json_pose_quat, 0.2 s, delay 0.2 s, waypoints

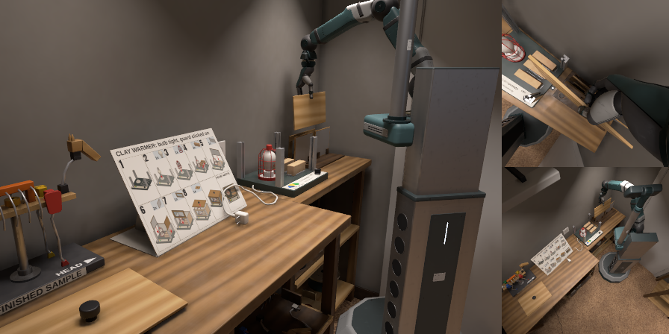R 429 311 331, -46 -39 -80, 61 52 -60, 0, tips 18 49 120, 22 60 102, 5 63 107. Base. Camera -1206 867 471, 95 -16 -27, -17 -99 0
{"arm": {"position": [0.429, 0.311, 0.331], "rotation": [0.134, -0.398, -0.860, 0.289], "gripper": 0.000, "thumb": [0.018, 0.049, 0.120], "index": [0.022, 0.060, 0.102], "middle": [0.005, 0.063, 0.107]}, "base": [0.000, 0.000, 0.000]}

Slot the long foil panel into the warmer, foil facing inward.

{"arm": {"position": [0.377, 0.361, 0.331], "rotation": [0.009, -0.026, -0.948, 0.318], "thumb": [0.021, 0.069, 0.108], "index": [0.022, 0.058, 0.101], "middle": [0.005, 0.060, 0.107]}, "base": [0.000, 0.000, 0.001]}
